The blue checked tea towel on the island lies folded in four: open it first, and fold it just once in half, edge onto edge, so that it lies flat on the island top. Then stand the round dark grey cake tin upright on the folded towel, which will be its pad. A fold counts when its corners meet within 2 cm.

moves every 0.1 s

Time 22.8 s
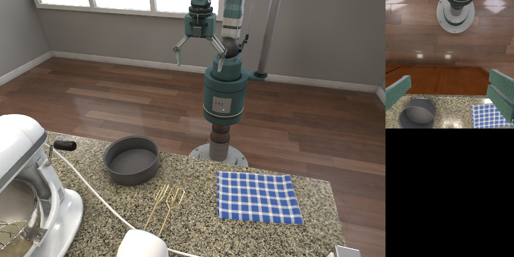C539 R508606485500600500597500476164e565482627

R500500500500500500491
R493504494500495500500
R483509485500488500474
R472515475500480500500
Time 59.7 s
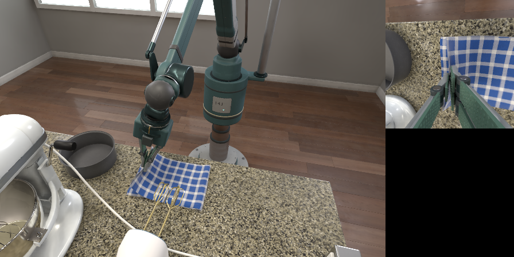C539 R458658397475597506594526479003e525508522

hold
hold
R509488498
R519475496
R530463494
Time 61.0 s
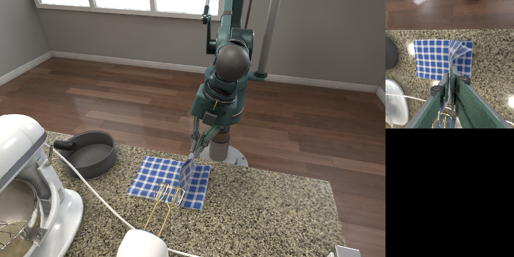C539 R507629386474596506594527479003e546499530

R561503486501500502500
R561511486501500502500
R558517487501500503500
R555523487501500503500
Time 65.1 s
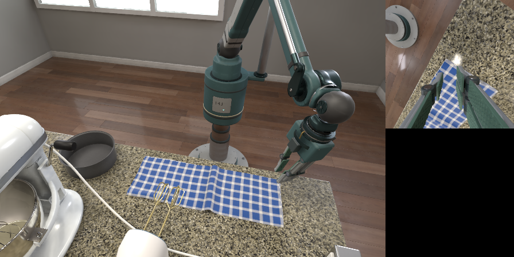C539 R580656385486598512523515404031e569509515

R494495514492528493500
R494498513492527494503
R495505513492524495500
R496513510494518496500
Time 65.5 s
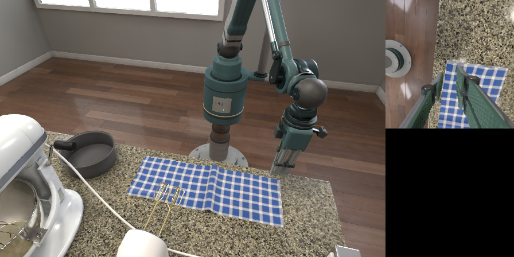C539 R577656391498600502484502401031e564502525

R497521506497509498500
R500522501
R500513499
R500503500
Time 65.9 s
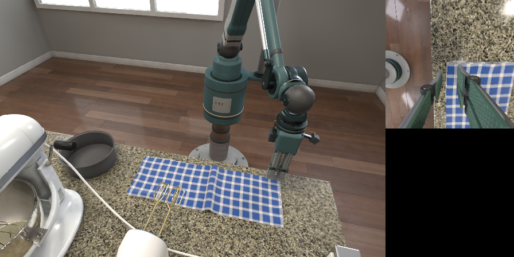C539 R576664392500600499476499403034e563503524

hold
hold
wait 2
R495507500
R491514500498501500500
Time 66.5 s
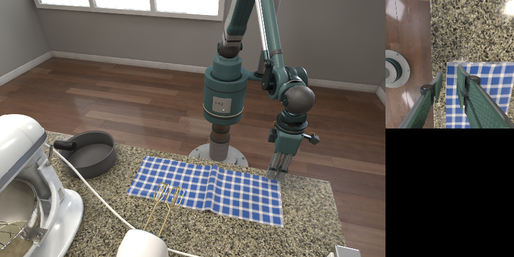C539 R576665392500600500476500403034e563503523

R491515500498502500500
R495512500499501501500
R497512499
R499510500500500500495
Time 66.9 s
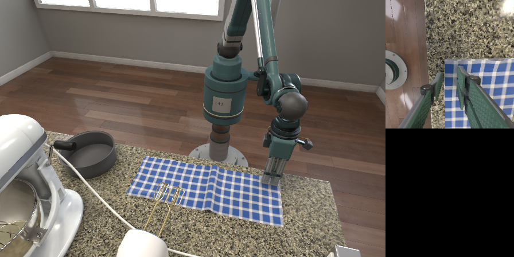C539 R573671392499600498475497403034e562505521

R499505499
R500501498500500500489
hold
hold
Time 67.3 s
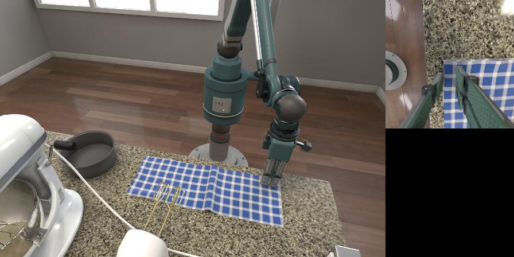C539 R573672392500600497475497403023e562505520

hold
hold
R500501500
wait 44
R500501500500500500494
R500501499503500500500
R499501497508500498490
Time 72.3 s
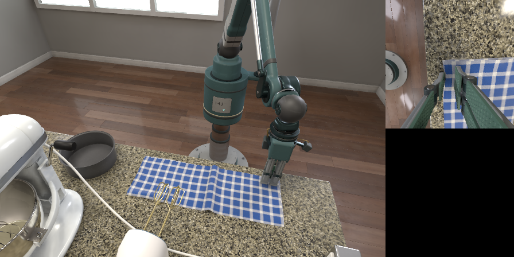C539 R573672392500600499475499403023e562506520

R499501494515500496490
R498501494518500495500
R499501495513500497497
hold
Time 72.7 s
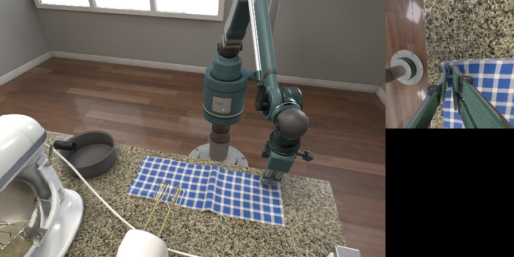C539 R572672390505598519475520405013e561514509

hold
R500502500500500500496
R500502500500500500490
R500501500500500500505
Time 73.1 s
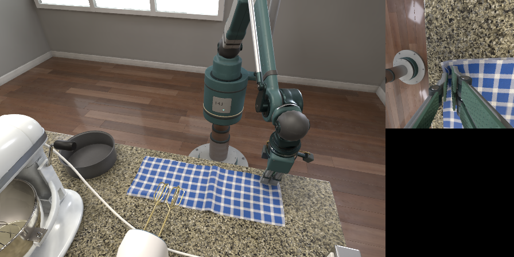C539 R572671390505598520475520405005e561514508

R500502500500500500507
hold
R501503500
hold
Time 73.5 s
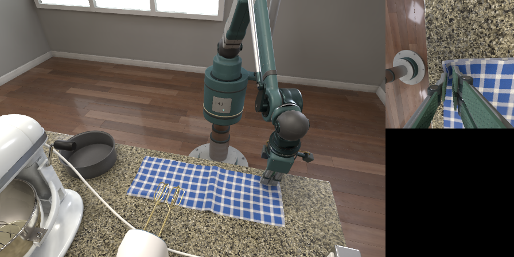C539 R572672390506598520475520405015e561514508

hold
hold
hold
hold
R499500497503500499495
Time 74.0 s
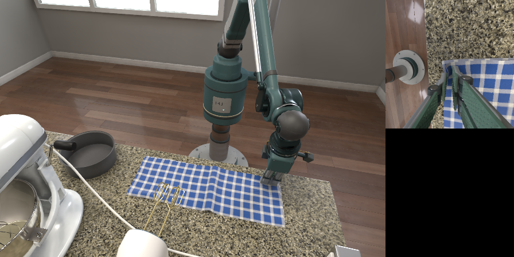C539 R572672390505598519475520405012e561514508

R499498495506500499494
R499499496505500499500
hold
hold
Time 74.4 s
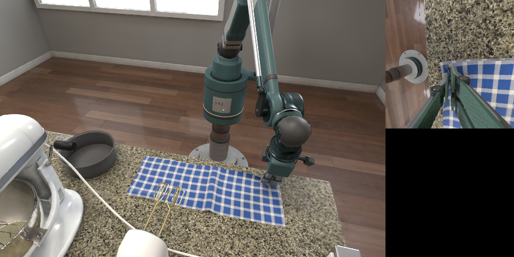C539 R572671388507597525475526407003e560518505

hold
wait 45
R500500500
R500496499
R499490497
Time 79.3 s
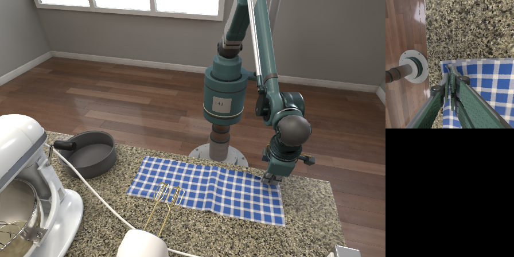C539 R572670388507597525475526407002e560517505

R499484496
R499479495
R499478495
R498479495
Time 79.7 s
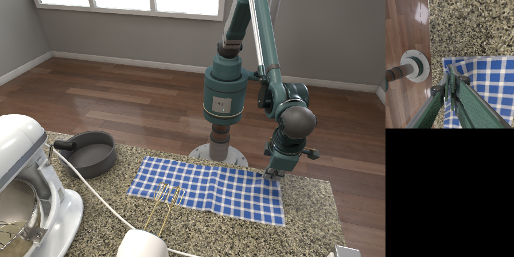C539 R571661386507597525475526407002e560515507

R499488497
hold
hold
hold
hold
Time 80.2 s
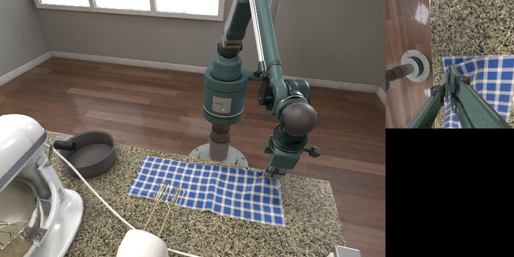C539 R571659385507597525475526407002e560515508

hold
R498489490498499501500
R495476477495499501500
R492466466493499501500
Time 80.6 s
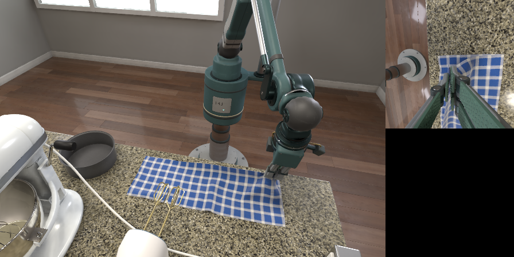C539 R570652379505598521476522405002e559514508

R490463457492499502500
R489465450490499502500
R487471445489500502500
R486480441489500503500
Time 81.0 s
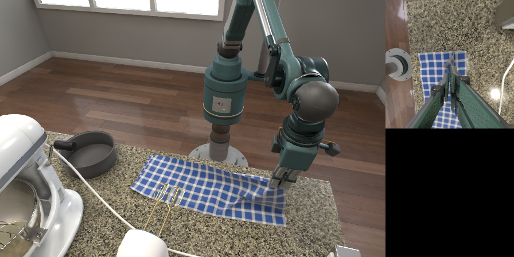C539 R564637356502600510476510403002e558517505

R486490439489500503500
R485502441491500502500
R486513445
R488522449496500500495
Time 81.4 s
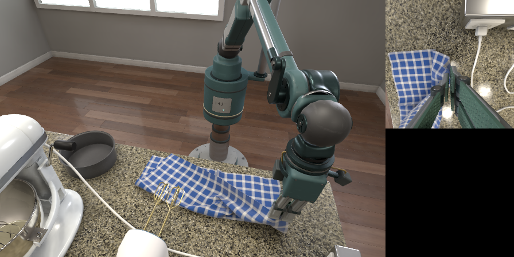C539 R558639331500600503477503403002e557532491

R489527455
R492528464
R494527472
R495524479
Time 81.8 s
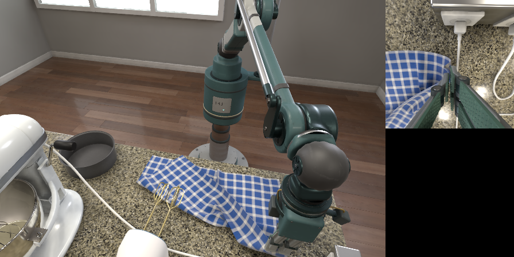C539 R555651317500600501476501403001e555551477

R496522483
R498513491
R499504497
hold
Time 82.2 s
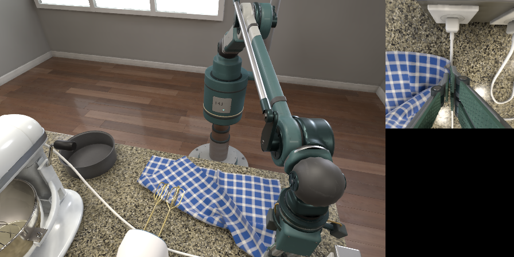C539 R554655314500600500476500403001e555557473

hold
hold
hold
R500500500500500500530
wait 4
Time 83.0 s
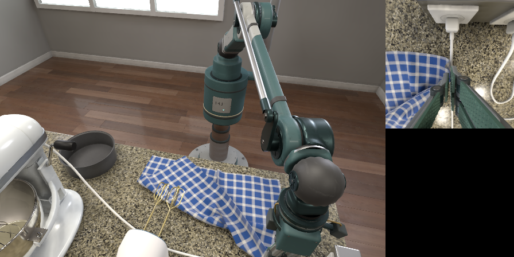C539 R554655314500600500476500403009e555556473

hold
hold
hold
R500494501
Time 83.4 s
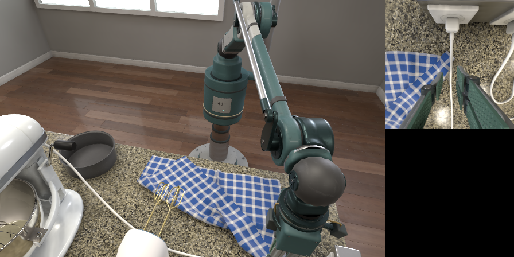C539 R554655314500600500476500403032e555556474

R500480504
R500472513
R498476527
R495483538
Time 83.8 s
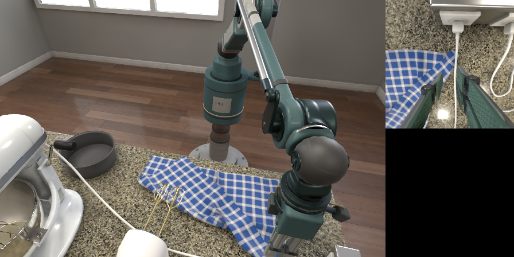C539 R554646320500600500476500403032e555546480

R492489546
R490495550
R485498554502503500500
R479500556502507500500
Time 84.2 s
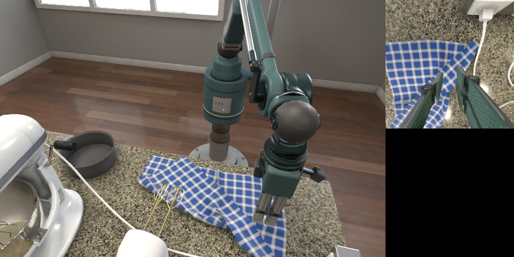C539 R549643342500600498475498403032e553524498

R472502556502512500500
R465505553503517500500
R461507550503519500500
R460507549503520500500
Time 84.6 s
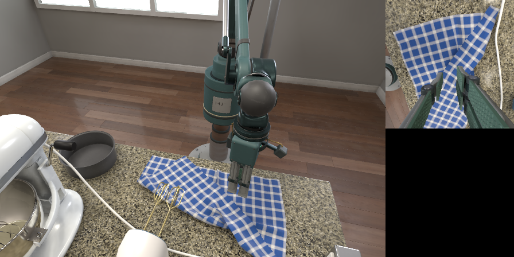C539 R535645365500600498453498412032e548510514

R459507550503520500500
R459508549502519500500
R459507549502519501500
R459507548502520501503
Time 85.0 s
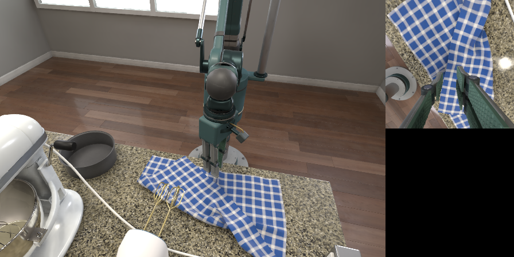C539 R517648387501600498430499429032e542501528

R461512545503519501500
R464516542503517501500
R476523527502511501500
R490528512
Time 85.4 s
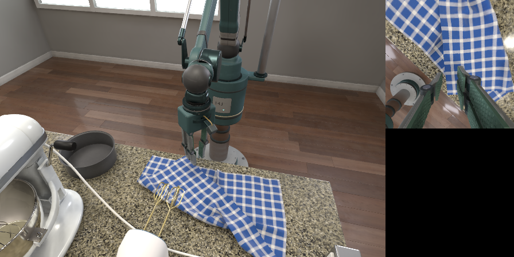C539 R503655405501600498415500448035e537497535

R498523501502501501500
R499509499
hold
R500500499
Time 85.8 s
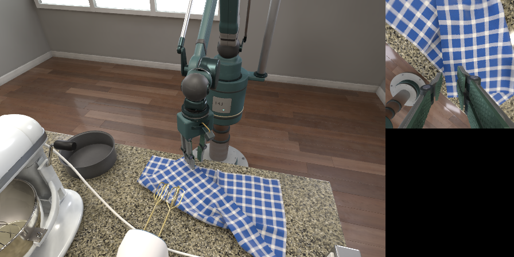C539 R503661405500600499414500449035e536499532

R499500500501500500497
R500508501500497501500
R501518503499492502500
R501520505499491502500
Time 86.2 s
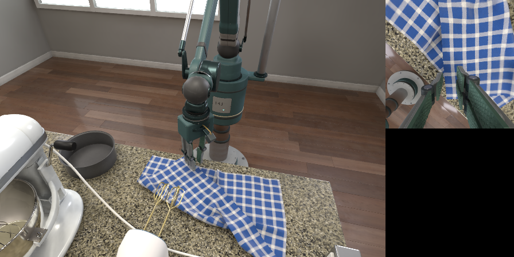C539 R503665406499600499417499444032e536500531

R500517504499493501500
R500514502
R500512500500499500497
R500507499
